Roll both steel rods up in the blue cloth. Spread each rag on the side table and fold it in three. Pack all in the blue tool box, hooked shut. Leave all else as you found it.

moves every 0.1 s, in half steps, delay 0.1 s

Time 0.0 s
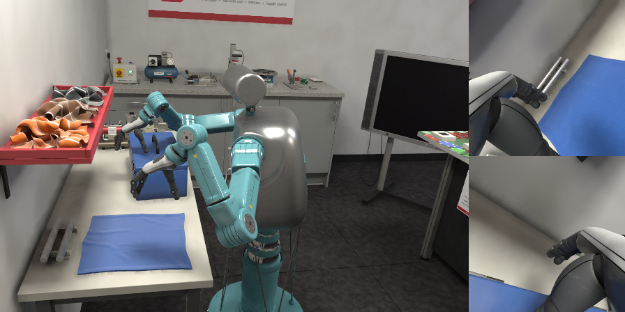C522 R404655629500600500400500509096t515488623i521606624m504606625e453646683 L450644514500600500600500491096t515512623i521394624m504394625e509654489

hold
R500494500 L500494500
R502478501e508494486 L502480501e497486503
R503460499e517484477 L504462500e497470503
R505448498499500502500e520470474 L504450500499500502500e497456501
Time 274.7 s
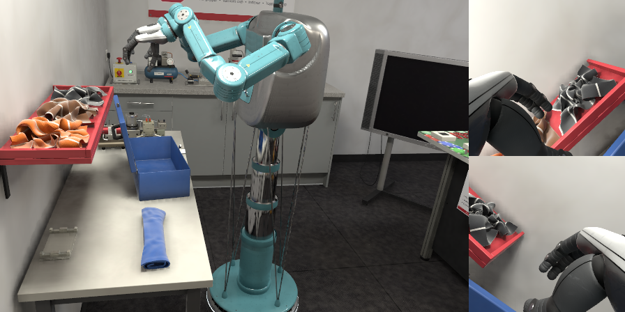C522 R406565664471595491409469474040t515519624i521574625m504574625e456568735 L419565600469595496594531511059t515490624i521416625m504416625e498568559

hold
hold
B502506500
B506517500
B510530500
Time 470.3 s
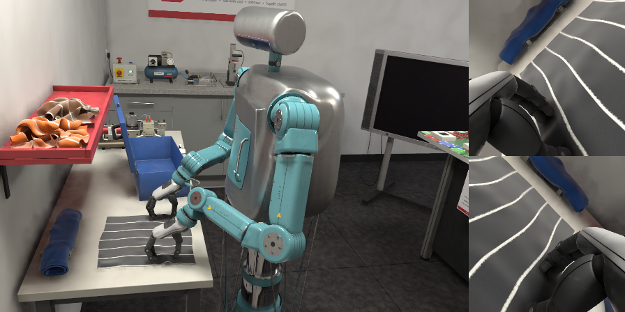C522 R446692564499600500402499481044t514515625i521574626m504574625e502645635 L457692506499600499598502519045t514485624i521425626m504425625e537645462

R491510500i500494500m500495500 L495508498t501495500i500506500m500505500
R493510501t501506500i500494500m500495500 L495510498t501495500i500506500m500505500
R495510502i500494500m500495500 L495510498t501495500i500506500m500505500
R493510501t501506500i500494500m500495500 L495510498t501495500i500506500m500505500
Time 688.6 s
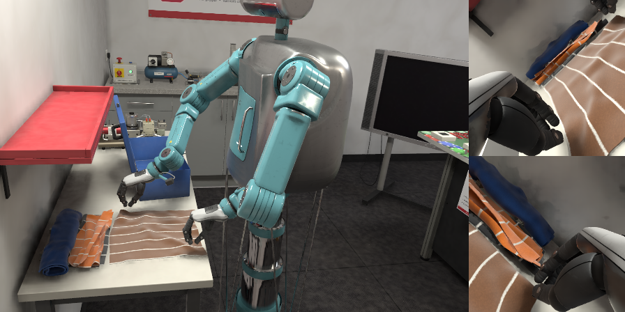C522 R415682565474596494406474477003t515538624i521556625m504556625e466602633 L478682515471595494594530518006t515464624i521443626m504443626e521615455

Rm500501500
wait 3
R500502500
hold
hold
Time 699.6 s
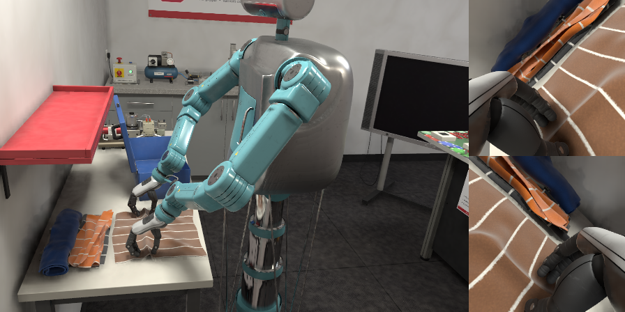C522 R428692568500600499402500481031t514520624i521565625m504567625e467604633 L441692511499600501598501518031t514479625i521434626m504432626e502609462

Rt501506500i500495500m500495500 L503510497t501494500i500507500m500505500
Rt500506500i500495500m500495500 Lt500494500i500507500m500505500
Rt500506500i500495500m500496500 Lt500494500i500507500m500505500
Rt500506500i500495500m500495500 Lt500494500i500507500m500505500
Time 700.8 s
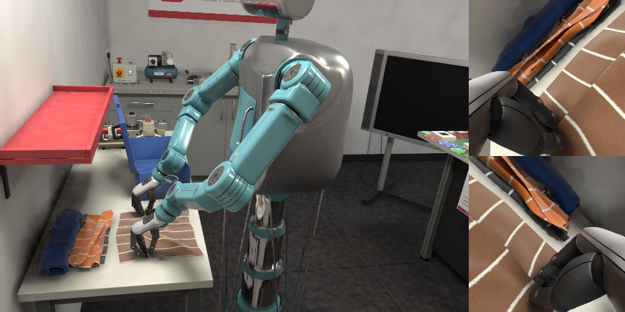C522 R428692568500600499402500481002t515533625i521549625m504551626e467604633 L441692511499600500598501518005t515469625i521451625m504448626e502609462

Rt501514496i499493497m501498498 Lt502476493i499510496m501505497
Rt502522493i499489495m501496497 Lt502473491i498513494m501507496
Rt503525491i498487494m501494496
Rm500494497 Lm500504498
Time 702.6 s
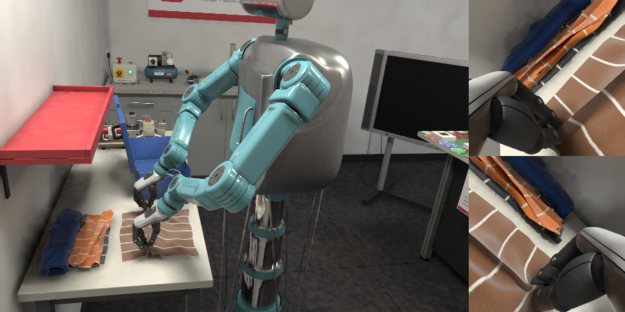C522 R430685569500600500402500481000t512536625i522546624m504550626e467602637 L443685511499600500598501519000t515463625i523450626m504452623e503607458

R524466506499500502500e500486520 L525466502499500502500e504488480
R528470506e501488518 L529470504
R532476507501500503500 L533476506499500502500
R535482509501500503500 L536482507499500502500
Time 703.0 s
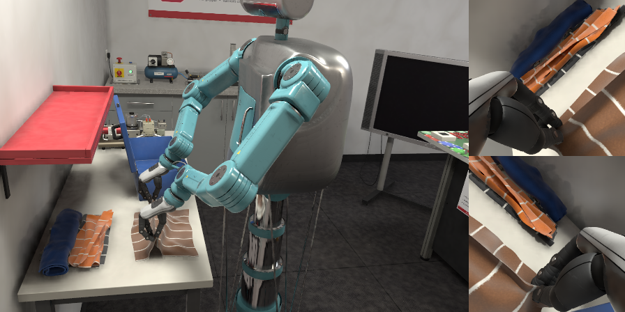C522 R433679570499600500402499481000t512536625i522546624m504550626e467599641 L447679512499600500598501519000t515463625i523450626m504452623e504605454

R538486508498500504500 L539486506498500504500
R540488509498500504500 L541488507498500504500
R540494509500500504500 L542494508498500504500
R540498509500500504500 L542498508498500504500
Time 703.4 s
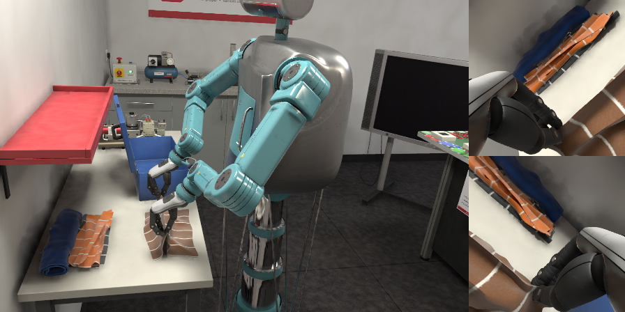C522 R442674571496600499402496481000t512536625i522546624m504550626e470599645 L456674513496600499598504519000t515463625i523450626m504452623e507606452

R540504509500500504500e514508508 L542504508499500506500e517510496
R540508509499500506500e515510506 L542508508499500506500
R541514507499500506500e518514504 L541514507498500505500
R538516508499500506500 L539516506498500505500
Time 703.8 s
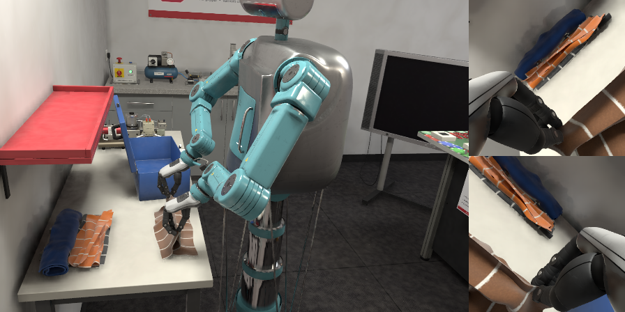C522 R450675573492600499402492481000t512536625i522546624m504550626e473601646 L464675515492600498598508519000t515463625i523450626m504452623e511609452

R536520507 L536520507
R532526507498500504500 L534526506500502504500
R528532506498500505500 L531532505500500504500
R526534505 L527534503498500505500
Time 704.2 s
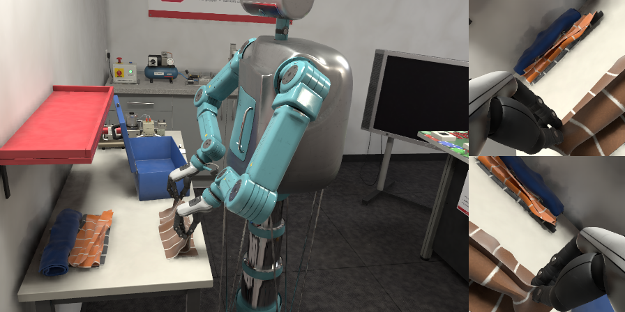C522 R458679574489599498402489482000t512536625i522546624m504550626e478605647 L472679517488599498597512519000t515463625i523450626m504452623e516612453

R520532504500498504500 L520532504
R514528504 L514530502499500502500
R510524502499500502500 L508524501501500503500
R504518502 L506518501
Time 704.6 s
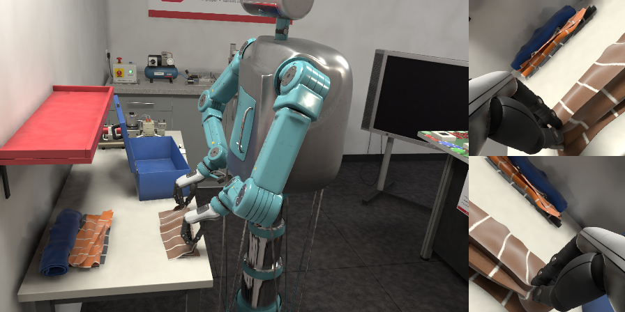C522 R462685575486599498403485481000t512536625i522546624m504550626e482608646 L476685517486599497597515519000t515463625i523450626m504452623e519615456

R502510501 L503510499
R500504500e495500496
Re493498495
hold
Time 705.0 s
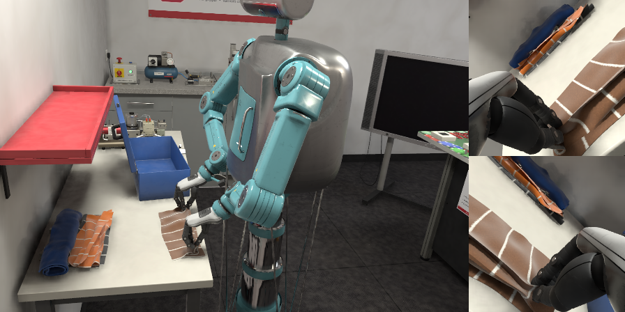C522 R463688575485599497403485481000t512536625i522546624m504550626e482609645 L477688518485599497597516519000t515463625i523450626m504452623e520616457

hold
R504500502t505520493i498491496m500495497 L503504499499500497500t502481493i497512495m500501499
R508500501502500496500t504507497i499503500m500505499 L506504501500500496500t501494497i498500499m500492501
R512500503503500493500t503493500i500519503m500511499 L512502503501500494500t500508499i499486500m500484501e495498498
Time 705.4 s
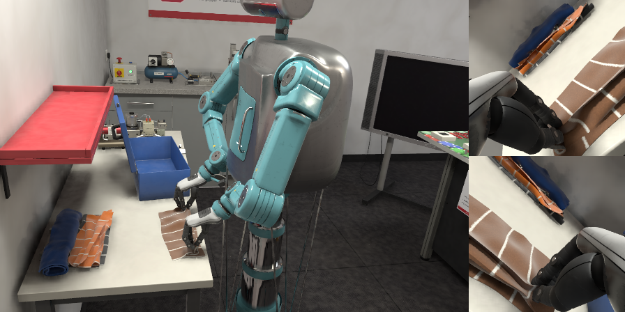C522 R463688575485599497403485481000t512536625i522546624m504550626e482609645 L478688517485599497597515519000t515463625i522450626m504452623e520616457

R516498503501500492500t503488500i500518501m500517500 L518502504501500492500t500513500i499483500
R521498503500500489500t503486500i499522499m500515500 L520500504503502488500t500516500i500481500m500485501
R524498504501500487500t501492500i500512499m500510501 L524498506503502488500t500509501i500490500
R524498504504500486500i500506500 L524496506501500487500t500503500i500497500
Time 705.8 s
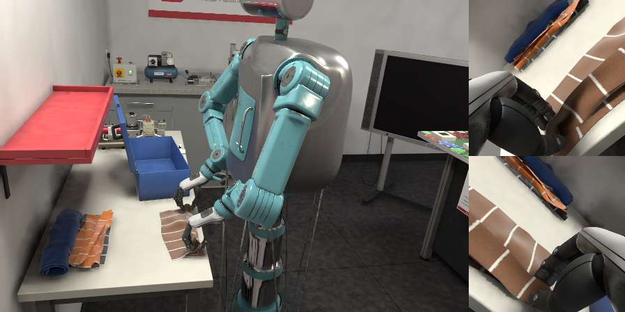C522 R467688576491600498402491481023t515527624i521564626m504566625e482609646 L481688518492600498598509519023t515473624i521434626m504436624e520615456

R523496503503500488500m500501500 L522496505501500487500
R518488504503500488500i500499500 L515490505503500488500
R514482504502498490500 L514482504502500490500
R506478501 L508478501
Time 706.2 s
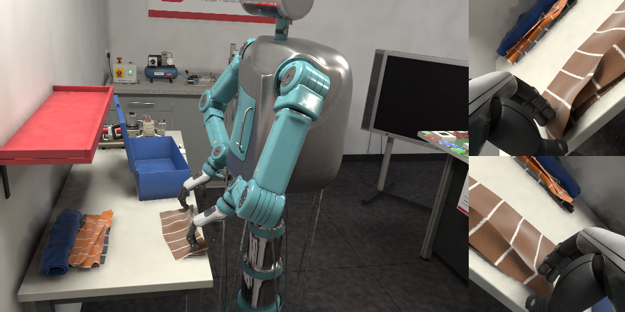C522 R471687577499600500402499481031t516524624i521570626m504570625e482608647 L486687519499600499598501519031t515476624i521430626m504430625e521615455

R503478499500500500500 L502476501500500500500
R498474499e492492503 L496474498e492492494
R496472500498500504500e491490505 L495474498499500502500e490492493
R496474500498500504500 L494476499498500504500e493494495
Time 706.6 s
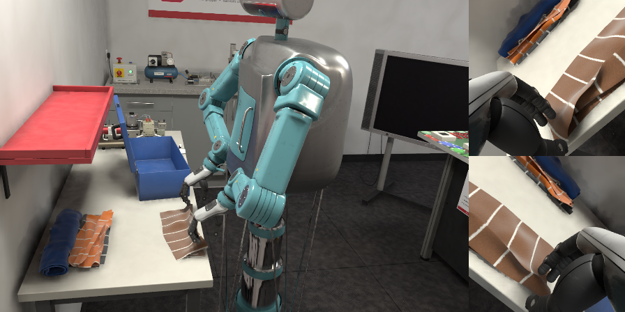C522 R473682577502600501402502481031t515524624i521569626m504569625e481606648 L487682519502600500598498519030t515476624i521431626m504430625e520614454

R496480498 L494478499
R496484498 L494484499
R496490498 L496490500
R498494499 L498494499
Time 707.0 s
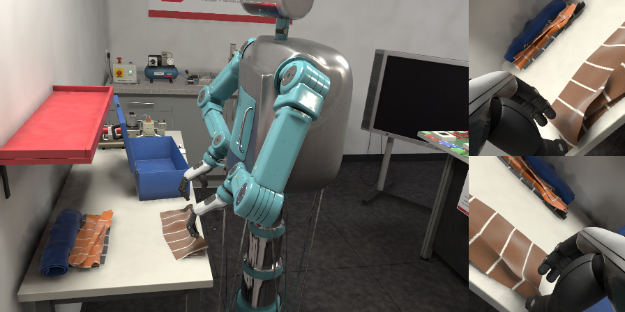C522 R472677577500600500402500481031t515524624i521569626m504569625e480605649 L485677519500600499598500519030t515476624i521431626m504430625e519613453

hold
L500500500
hold
hold
hold
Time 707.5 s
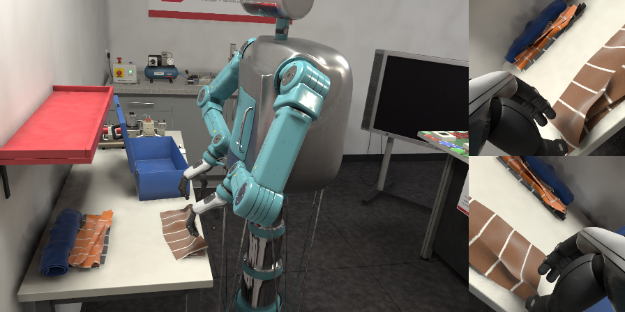C522 R472676577500600500402500481031t515524624i521569626m504569625e480605649 L485677519500600499598500519030t515476624i521431626m504430625e519613453

R489498495500500504500t500505500i500494500m500495500 L488496497501500503500t500495500i500507499m500505500
R477494492499500506500t500511500i500488500m500490500 L475492493499500506500t500489500i500512499m500510500
R463488486499500508500t500511500m500489500 L457490490499500508500t500488500i500509500m500511500
R454486480498500510500t500504499i500497499m500499500 L445486487498500510500t500496500m500505500
R445486476497500512500t499500500i500497500m500499500e479496482 L437484485499500513500t500496500i500503500m500504500e474484495
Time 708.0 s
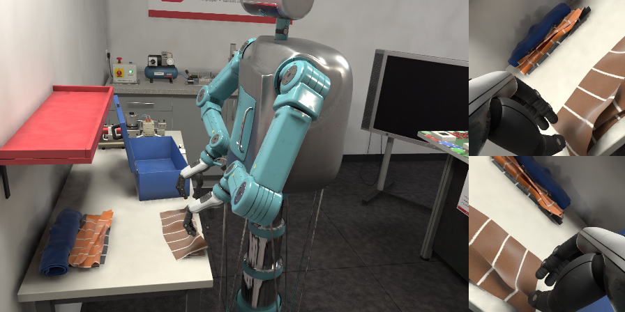C522 R467675575496600500402496481013t516532624i521560626m504561625e479605648 L480675518497600499598503519013t515468624i521440625m504439625e518612452

R438484473496500514500t500499500i500498500e476494481 L430484485499500513500t500498499m500501500e472482494
R434484471496500514500t500507498i499493498m500496499e477496479 L427484483498500514500t501491497i500506498m500503499e475484498
R434488471496500514500t500501500i500499500m500498500e479498478 L427486483498500514500t500499500i500501500m499500500e478486499
R436490472498500514500t500501500i500499500m499500500e480498476 L428490484498500514500t500495499i500504499m500502499e479488502
